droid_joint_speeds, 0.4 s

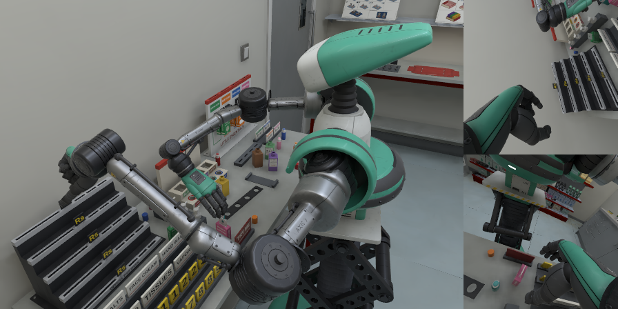R joints 93 -6 -101 56 -48 96 86, 372 99 989, -9 -19 -98, -93 36 2, 84, tips 15 -3 124, 21 96 125, 4 96 126, -12 97 122, -28 97 106. L joints 66 78 -30 90 99 -71 -74, 536 453 1249, 64 27 -72, -38 92 1, 24, tips 15 -20 124, 15 -74 126, 6 -43 74, -10 -40 66, -22 -39 59. Torso joints 314. Base. Camera 12 887 1675, 30 -81 -51, -94 -33 -3

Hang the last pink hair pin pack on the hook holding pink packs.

[-0.29, 0.02, 0.20, -0.02, -0.35, 0.02, 0.05, 0.12, 0.000, 0.000, 0.000, 0.000, 0.000, 0.000, 0.000, 0.000, 0.000, 0.000, 0.000, 0.000, 0.000, 0.000, 0.000, -0.02, 0.01, 0.00, 0.00, 0.01, 0.02, -0.01, 0.75, 0.000, 0.000, 0.000, 0.000, 0.000, 0.000, 0.000, 0.000, 0.000, 0.000, 0.000, 0.000, 0.000, 0.000, 0.000, 0.004, 0.000, 0.000, 0.000]
